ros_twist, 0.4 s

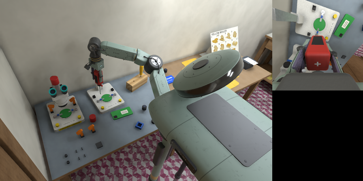R 737 202 252, 1 0 -100, -94 -33 0, 41. Base. Camera -162 492 1036, 60 -40 -69, -50 -86 6

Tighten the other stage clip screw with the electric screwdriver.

twist: {linear: {x: 0.027, y: -0.227, z: 0.078}, angular: {x: -0.01, y: 0.01, z: -0.05}}
gripper: {position: 0.032}
cmd_vel: {linear: {x: 0.000, y: 0.000}, angular: {z: 0.000}}
